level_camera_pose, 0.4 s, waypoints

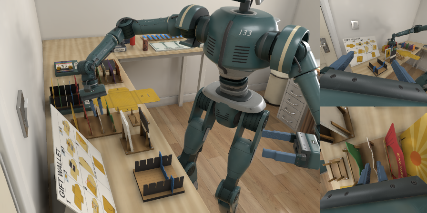R -247 699 1059, 23 94 -25, -93 14 -34, 19. L 304 458 580, -95 7 32, 33 19 93, 110. Base. Camera 773, 2 53 85, 100 -5 0
R438675515523594475407514466019 L576615395405507532533519593110 B500500500

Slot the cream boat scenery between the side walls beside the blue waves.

R438675515523594475407514466000
